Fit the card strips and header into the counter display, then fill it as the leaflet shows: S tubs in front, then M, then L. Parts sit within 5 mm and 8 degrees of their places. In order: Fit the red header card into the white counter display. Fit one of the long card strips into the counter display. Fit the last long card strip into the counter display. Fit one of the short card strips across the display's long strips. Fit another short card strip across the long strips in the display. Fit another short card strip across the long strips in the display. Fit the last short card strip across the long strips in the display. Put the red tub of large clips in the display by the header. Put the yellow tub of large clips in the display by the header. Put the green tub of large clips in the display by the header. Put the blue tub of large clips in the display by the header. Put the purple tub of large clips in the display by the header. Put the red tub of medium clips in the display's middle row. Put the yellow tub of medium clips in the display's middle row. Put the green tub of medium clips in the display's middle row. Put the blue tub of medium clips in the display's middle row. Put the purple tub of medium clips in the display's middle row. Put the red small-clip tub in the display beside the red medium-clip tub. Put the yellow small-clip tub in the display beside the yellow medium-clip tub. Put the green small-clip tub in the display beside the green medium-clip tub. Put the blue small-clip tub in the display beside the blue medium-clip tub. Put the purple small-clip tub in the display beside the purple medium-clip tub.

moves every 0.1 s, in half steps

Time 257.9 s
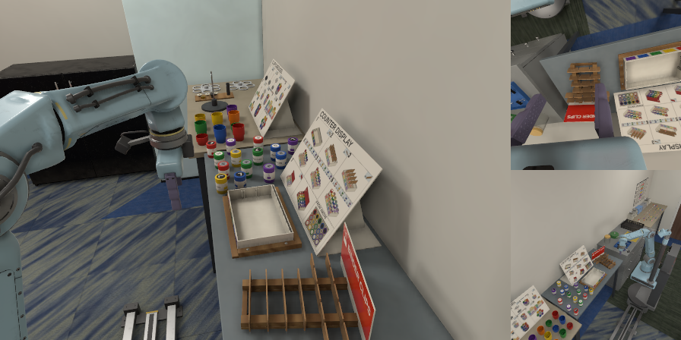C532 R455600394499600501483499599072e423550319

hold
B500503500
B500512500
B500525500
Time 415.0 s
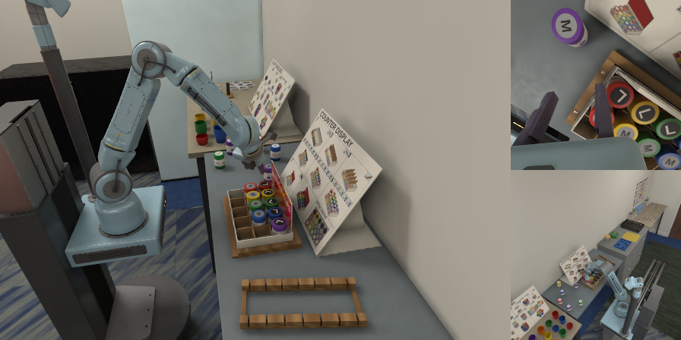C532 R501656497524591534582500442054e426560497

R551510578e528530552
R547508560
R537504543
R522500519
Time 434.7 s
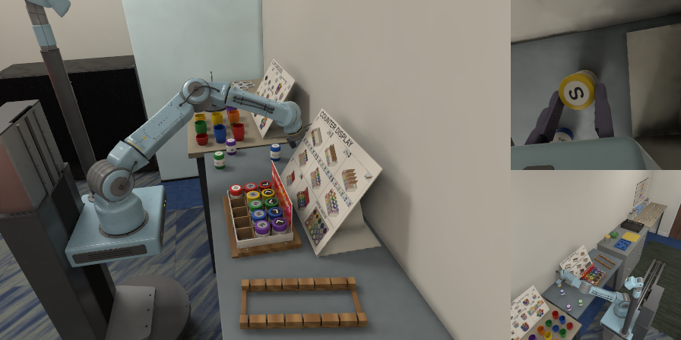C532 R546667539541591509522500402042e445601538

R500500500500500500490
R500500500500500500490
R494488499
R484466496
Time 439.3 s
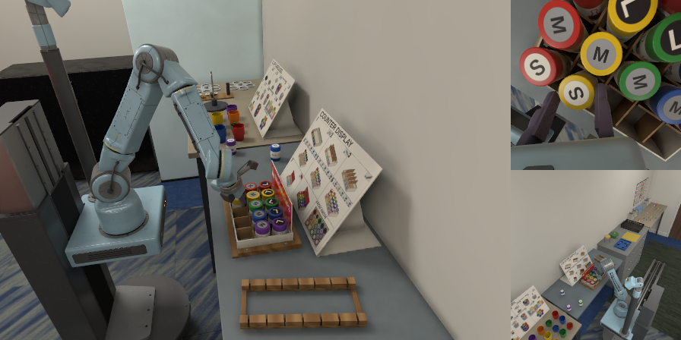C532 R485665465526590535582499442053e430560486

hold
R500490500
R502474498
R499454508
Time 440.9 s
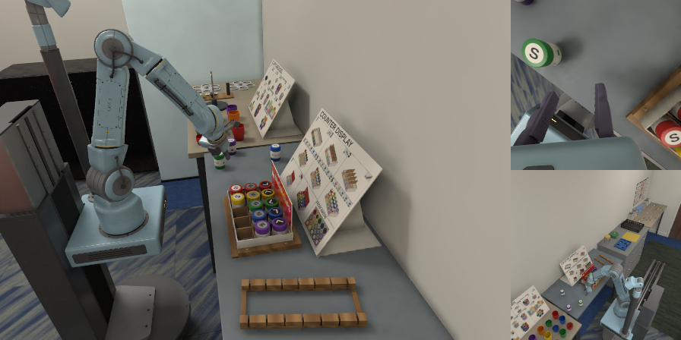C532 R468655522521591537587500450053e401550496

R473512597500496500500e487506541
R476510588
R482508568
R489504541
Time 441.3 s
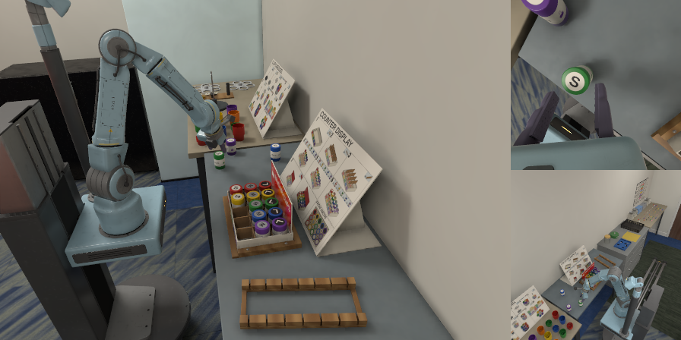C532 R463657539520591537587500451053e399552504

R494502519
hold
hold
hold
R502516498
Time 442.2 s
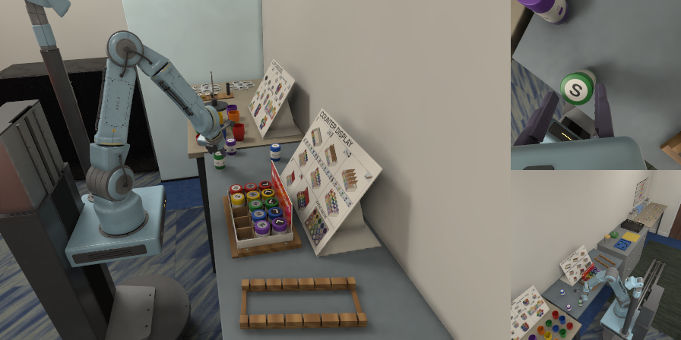C532 R463664540521591537587500451053e403554508

R496516504
R496508502
hold
hold
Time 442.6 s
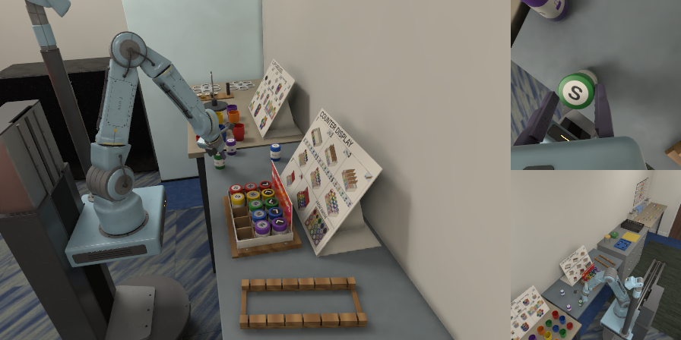C532 R462666540520591537587500451053e404555509

hold
R500500500500500500460
R500500500500500500460
R500500500500500500460
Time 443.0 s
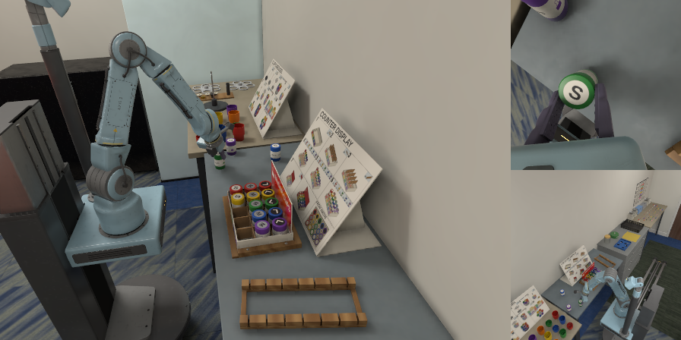C532 R462666540520591537587500451042e404555509

R500500500500500500490
R500500500500500500490
R500500500500500500490
R503494490
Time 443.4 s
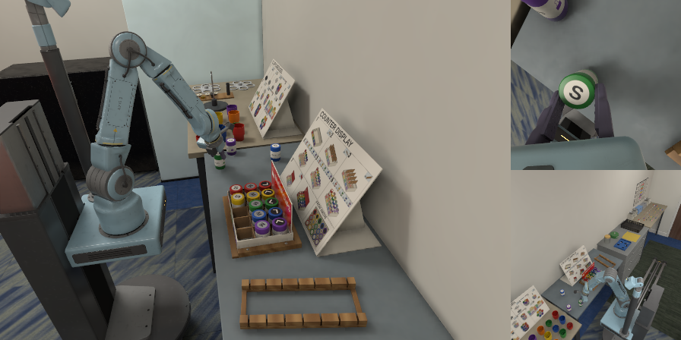C532 R462666540520591537587500451042e404555509

R507482473
R512470447500502500500
R517462421500504500500
R523458406500504500500
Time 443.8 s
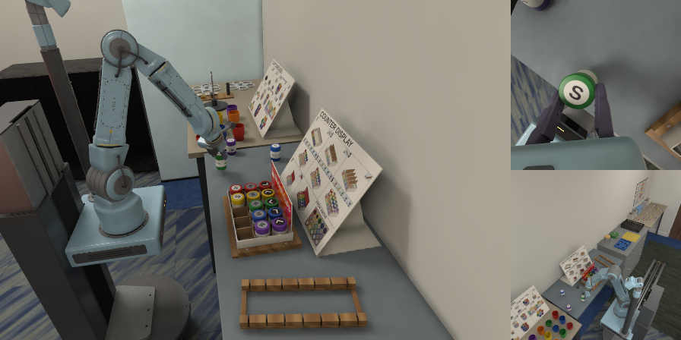C532 R465659527521591537586500450042e402552501

R526458402500504502500
R526458400500506502500
R526458400500506500500
R526460402500506500500
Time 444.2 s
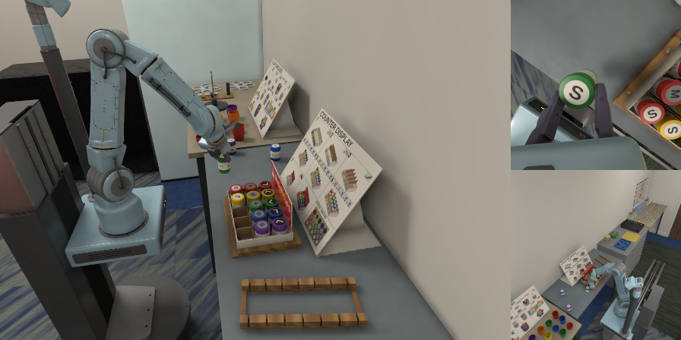C532 R470651508522590536585501447042e399549490

R528464401
R528468397500504500500
R528474397500504500500
R528484397498504500500
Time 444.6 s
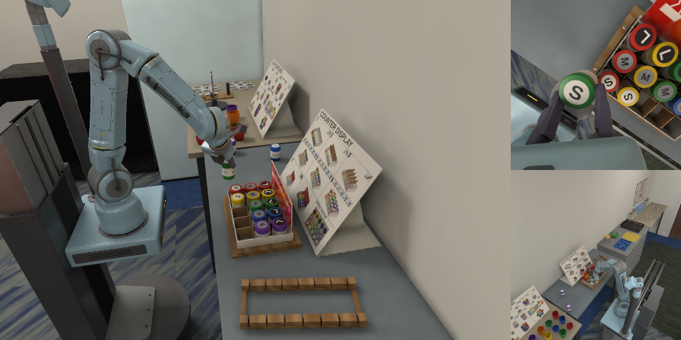C532 R477643483523590536583501444042e402549485

R530494397498504500500e554516504
R530502397500504500500
R530512397
R527520407
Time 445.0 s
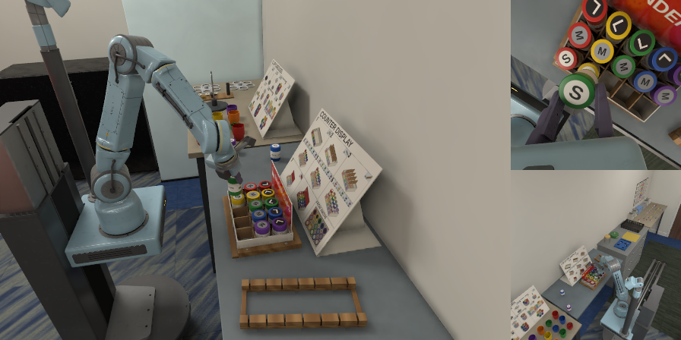C532 R484644460524591535582501443042e415553485

R520522430
R513516459
R506508481
hold
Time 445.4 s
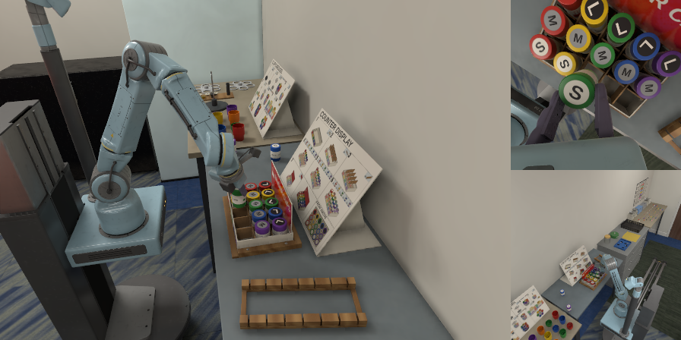C532 R487647452524590535582501443042e424557481

hold
hold
hold
R500520500
R500542500498500498500
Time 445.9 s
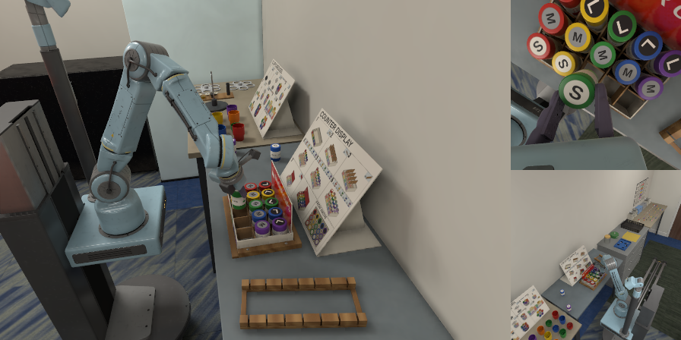C532 R487650452524590535582500442041e425557482

R502548500
R500540500
R500542500
R500546500
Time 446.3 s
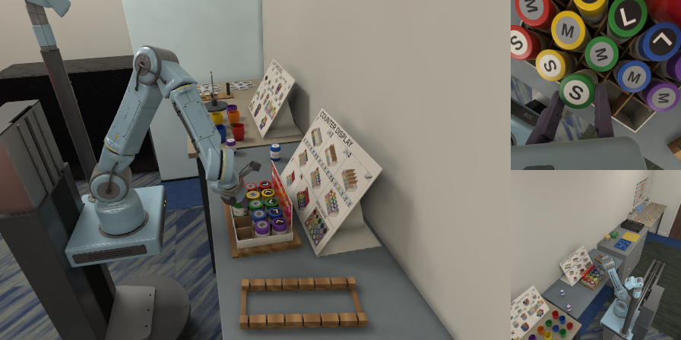C532 R487660452525590535582499442041e431561481

R500538500
R500526498
R500512500
R500504500
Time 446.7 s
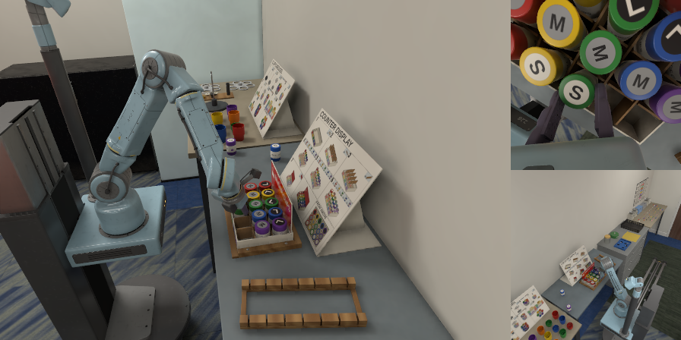C532 R487665452525590534582499442042e435563480

hold
hold
R500500500500500500511
hold
hold
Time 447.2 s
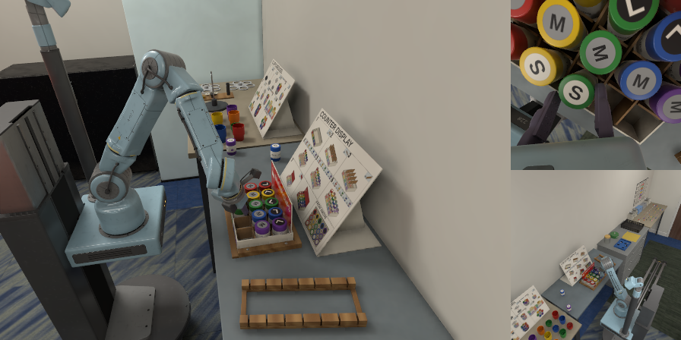C532 R487665452525590535582499442053e435563481

hold
R500492500
R502474498
R511456511
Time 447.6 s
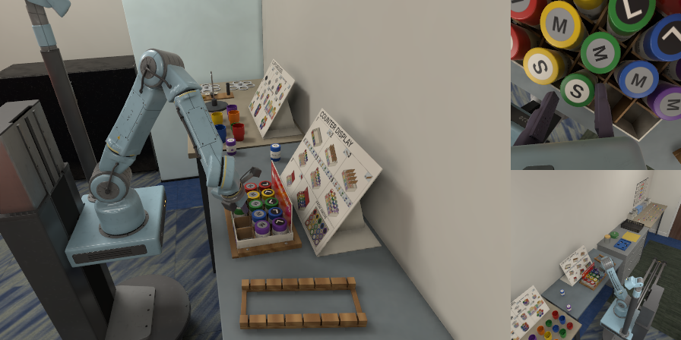C532 R487663452525590534582499442053e434562481

R522442535
R531448562
R535468581
R535486595e488500553
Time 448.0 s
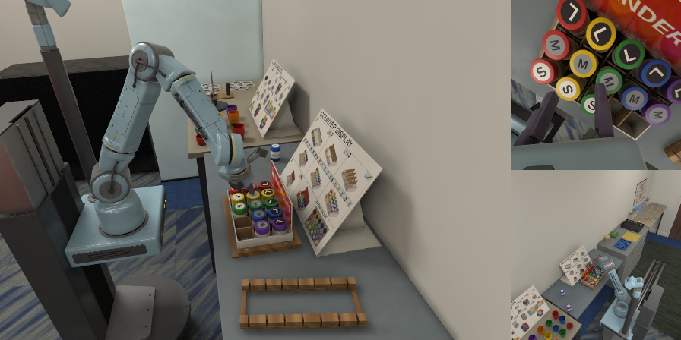C532 R493653464525591534582499442053e427559487

R535492601
R533498600
R533502598
R532504602500500500500
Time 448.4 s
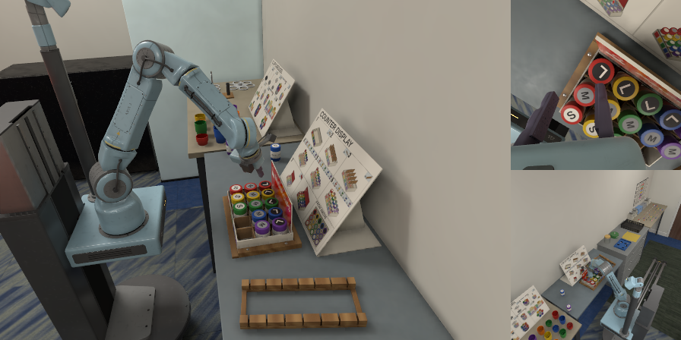C532 R500652486525591534582500442053e426560499

R531504600
R530506602
R531508600
R531508600
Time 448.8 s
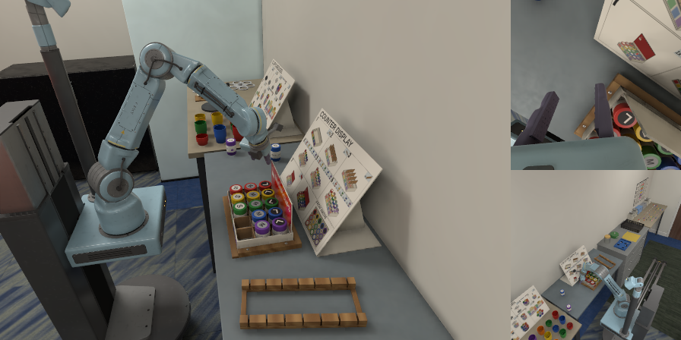C532 R506653508524591534582500442053e427564510

R530508602
R531508598
R531508600
R531510600
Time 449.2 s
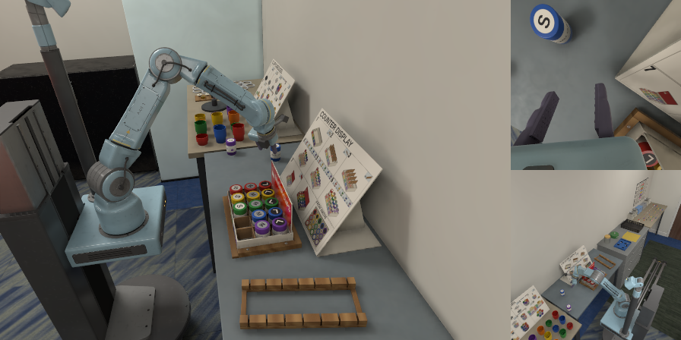C532 R513655530524591534582500442053e429571521

R531512600e509544557
R526512588
R520512567
R513508542
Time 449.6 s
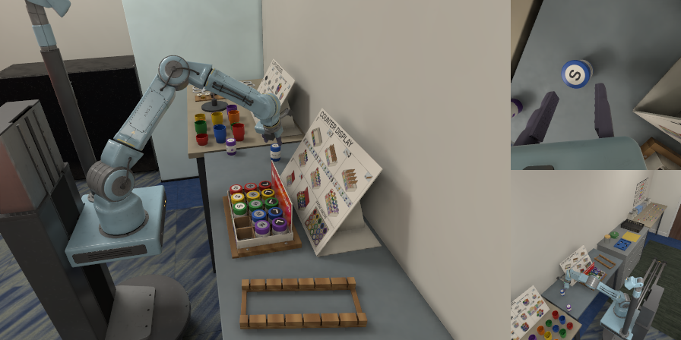C532 R518658549524591534581500442053e431580532

hold
hold
hold
R500500500
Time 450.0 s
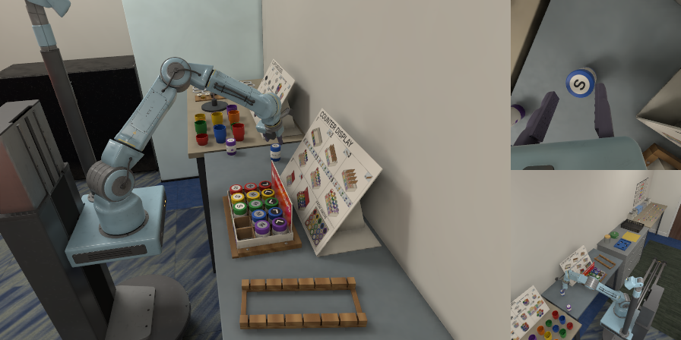C532 R519658551524591535582500442053e431581533

R500508500
R502522502
R502530502
R500530500
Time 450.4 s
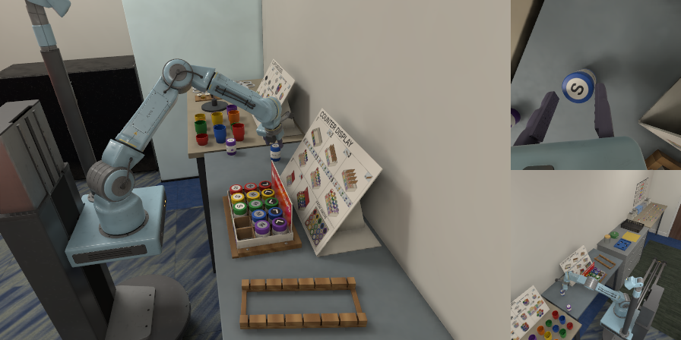C532 R519663552524591534582500442053e432582533

R498524502
R498518504
R496512504
hold
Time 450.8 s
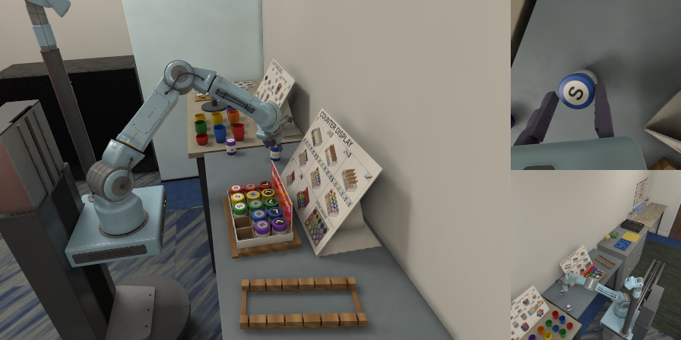C532 R519666552524591535582500442053e433584534

hold
hold
R500500498500500500460
R500500498500500500460
R500500500500500500460
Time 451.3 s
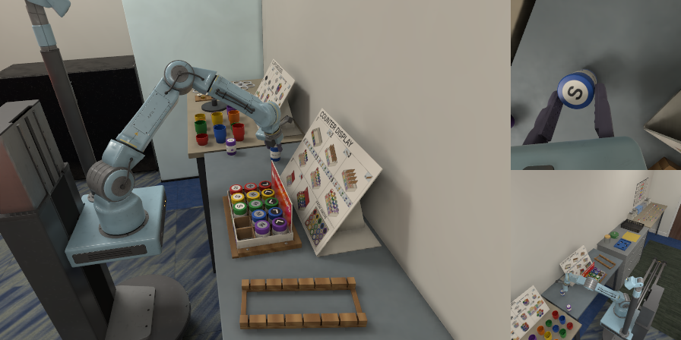C532 R519666552524591535582500442043e433584534

R500500500500500500460
R500500500500500500490
R500500500500500500490
R499492494500500500490
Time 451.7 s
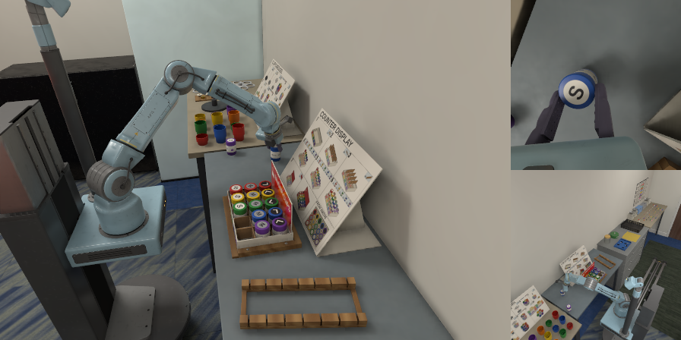C532 R519666552524591535582500442042e433584534

R494476481
R487460458
R477448437
R473446422
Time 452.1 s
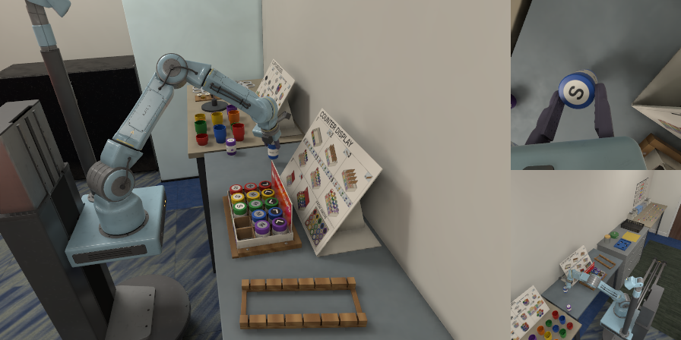C532 R515657542525590535582500442042e430577529

R472448416
R472452412
R472456408
R474464410
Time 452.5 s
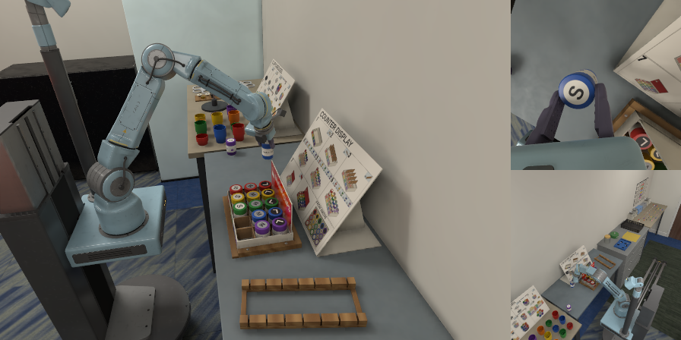C532 R509647523525591535582500442042e424566517

R475466404
R473472402e485474452
R473478402
R475484402
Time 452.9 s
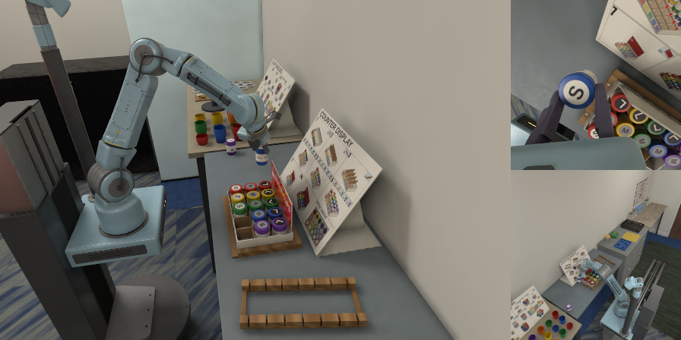C532 R504641501525591535582500443042e421560506

R476488398500500502500
R477496401
R476500398
R475502400
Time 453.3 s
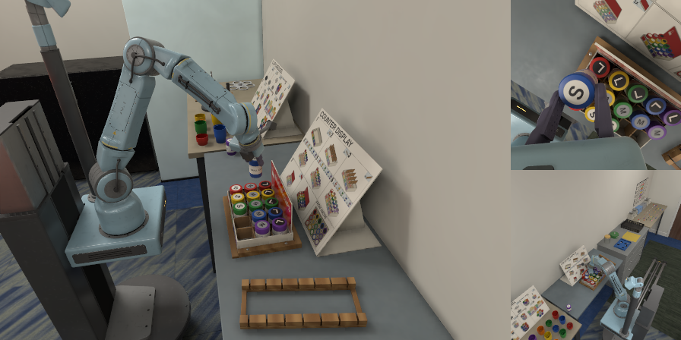C532 R499640479524591535582500443042e421557495

R475506402
R475512402
R475514402
R475516402
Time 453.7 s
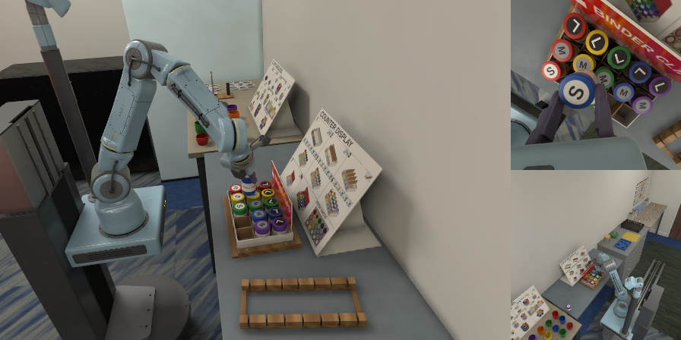C532 R493643458524591534582500443042e424557486

R475520402
R478520415e532516466
R483516436
R491510461
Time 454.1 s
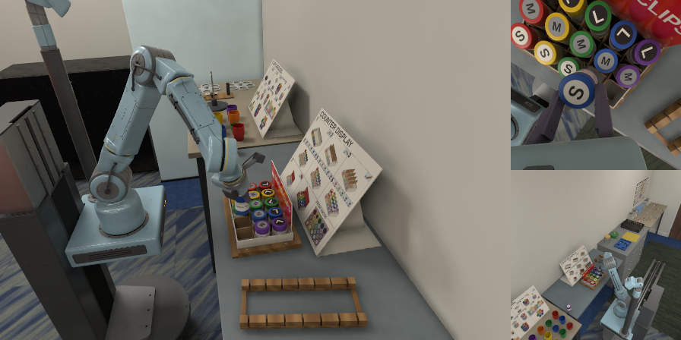C532 R489647441524591535582500443042e430560478

R494506481
hold
hold
hold
R500520500
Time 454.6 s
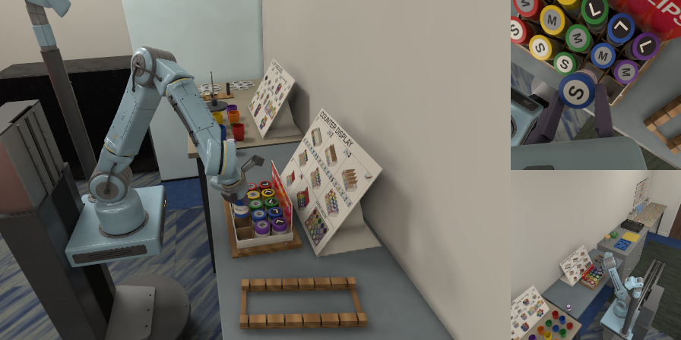C532 R489647440524591534582500442042e431560477

R500542500
R502548500500500498500
R500542500
R500542500
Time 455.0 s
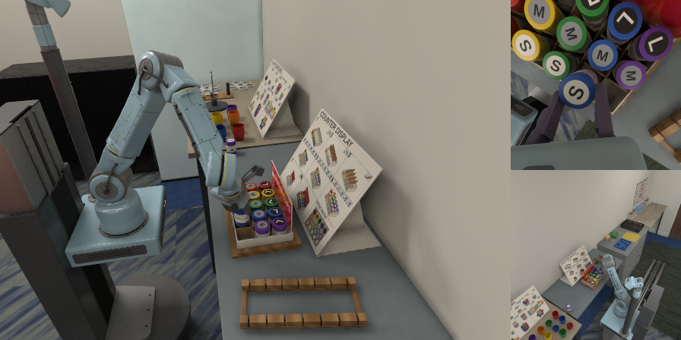C532 R489656440525590535582499443042e436564476

R500546500
R500538500
R500526500
R500514500
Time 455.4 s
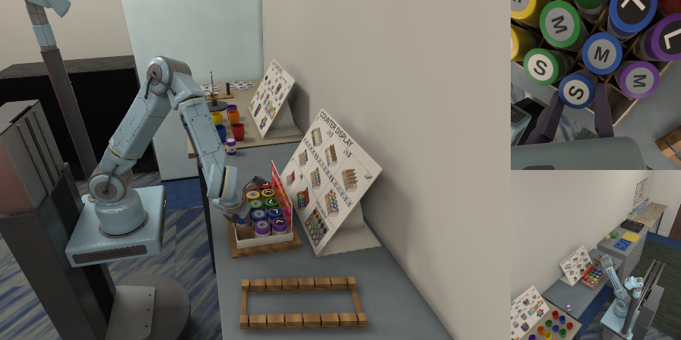C532 R489665440525590534582499442042e440567475

R500504500
hold
hold
R500500500500500500511
hold
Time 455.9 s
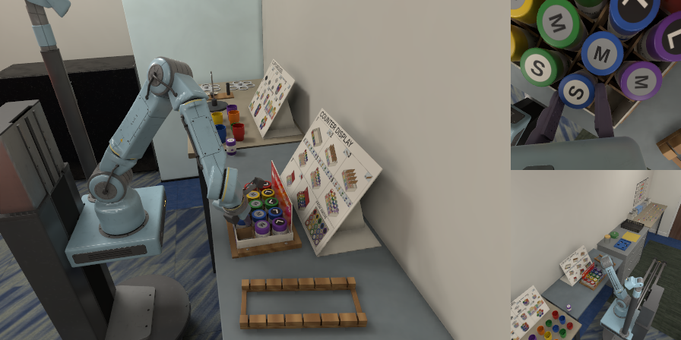C532 R489665440525590534582499442042e441567475

hold
hold
R500490500
R502472498
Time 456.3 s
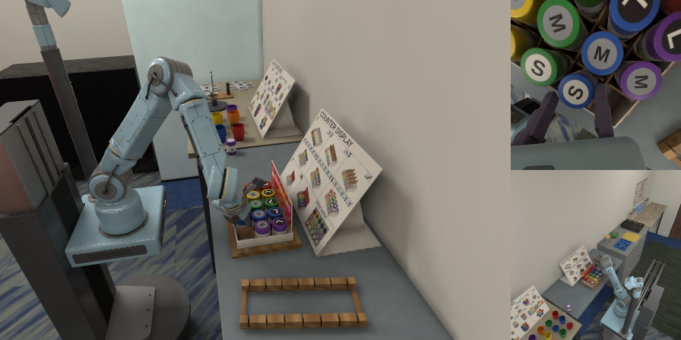C532 R489665440525590534582499442053e440567475

R501450510
R498434532
R493440562
R490464587
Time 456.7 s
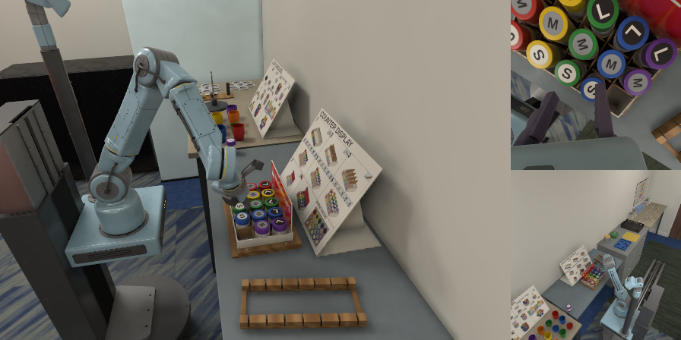C532 R489653445525590534582499442053e430560480

R488486601
R488498605
R487502607
R487504607e459486542
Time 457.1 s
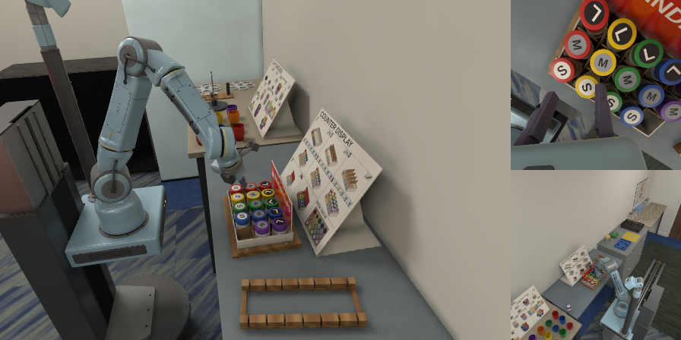C532 R486651470525591534582499442053e419555489

R488506605
R488508605
R485508607
R487506609
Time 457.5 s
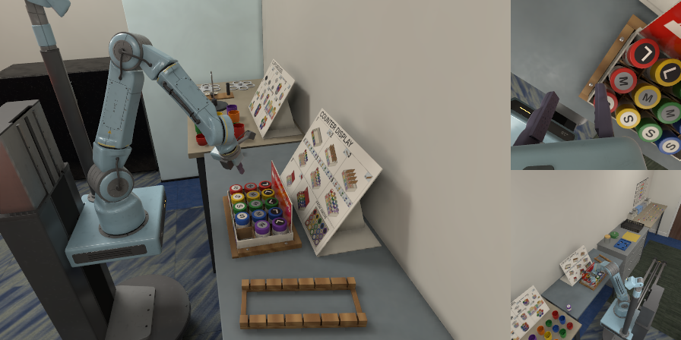C532 R482652493525591534582499442053e411553496

R488506605
R487506607502500500500
R488506605
R488506605
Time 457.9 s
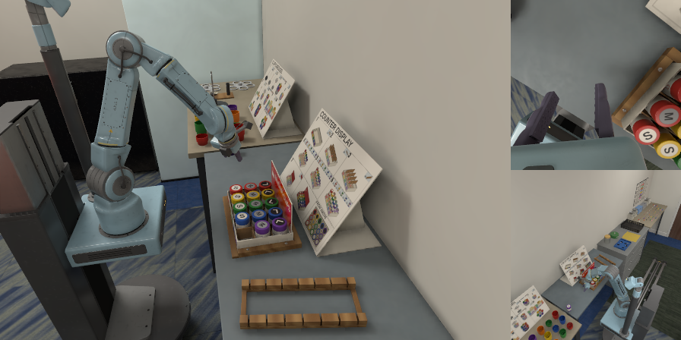C532 R480654516525591534582500442053e406553503

R485506609
R487506609
R487506607
R487506607e481522560
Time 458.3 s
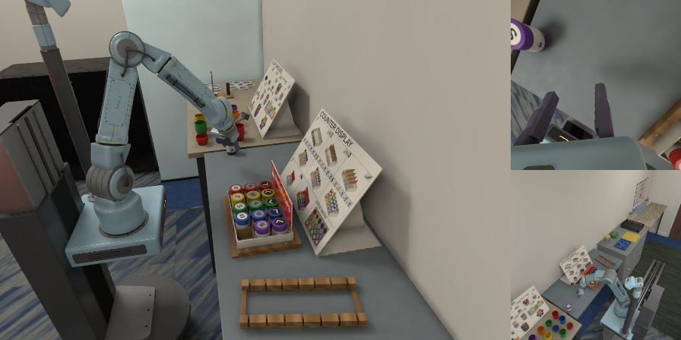C532 R477655540524591534582500442053e402556514

R487506607
R487506607
R489506593
R491504573
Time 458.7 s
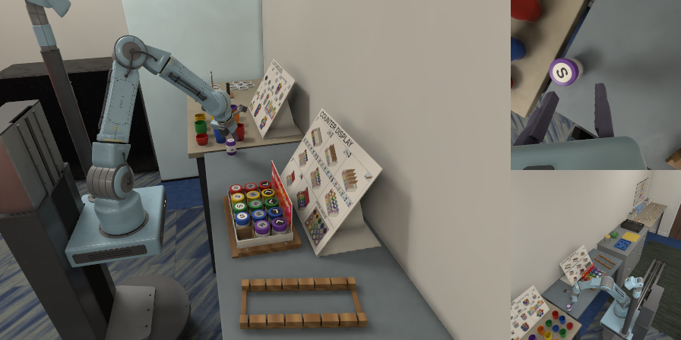C532 R474656560524591534582500442053e398562527

R495502546
R498500520
hold
hold
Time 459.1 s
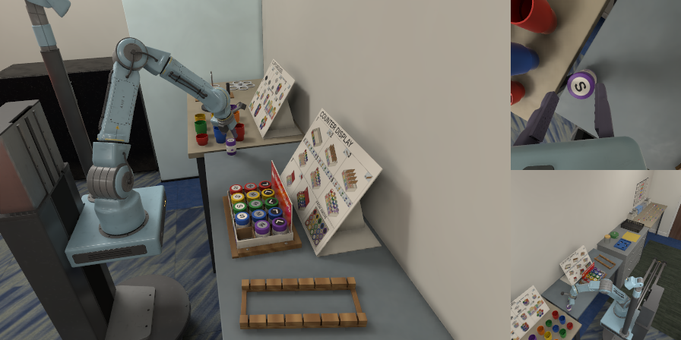C532 R473657568524591534582500442053e397563530

R500516498
R498532498
R498536500
R496530502
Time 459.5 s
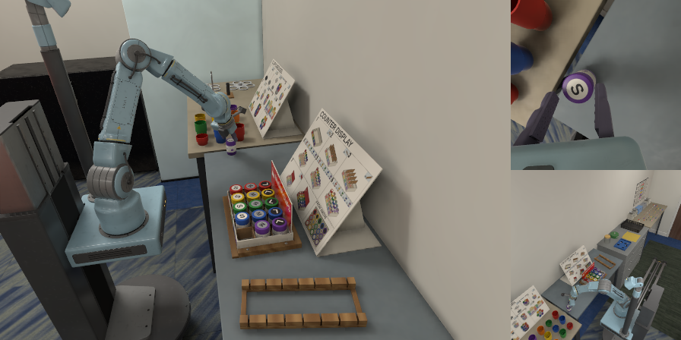C532 R473662568524591535582500442053e399565532

R496526502
R496518504
R496508504
hold
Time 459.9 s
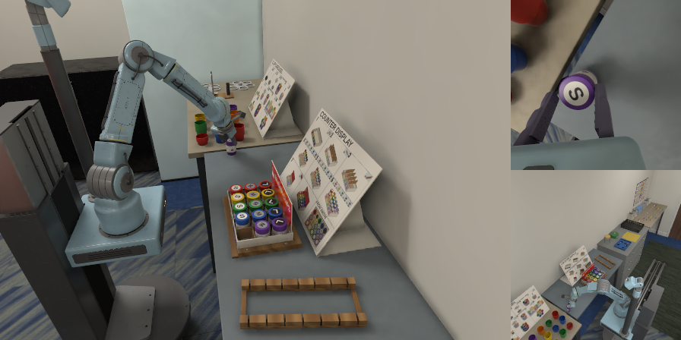C532 R472666569524591535582500442053e400566533

R500500500
hold
R500500500500500500460
R500500498500500500460
R500500498500500500460
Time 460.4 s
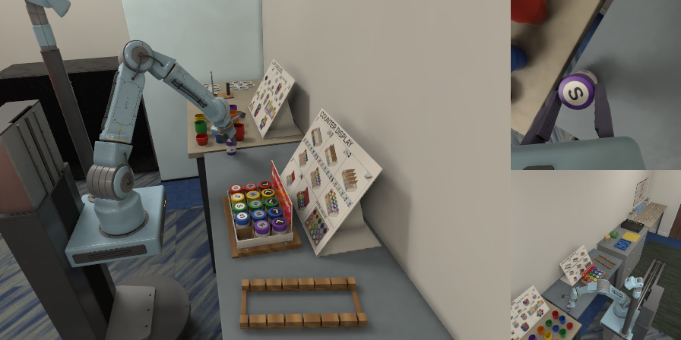C532 R472666569524591535582500442046e400566533

R500500500500500500460
R500500500500500500490
R500500500500500500490
R500498498500500500490
R502484486
